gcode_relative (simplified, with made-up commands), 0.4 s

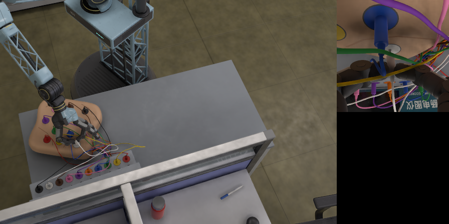R 613 441 113, 16 60 -78, -93 36 9, 5, tips 0 -17 159, 30 99 175, 0 11 161, -30 95 176. Base. Camera 952 1186 1811, -39 -28 -88, -67 74 6

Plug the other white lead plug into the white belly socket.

G91 G1 X-1.0 Y-3.3 Z-5.7 A-2.4 B0.3 C0.1 S0.0
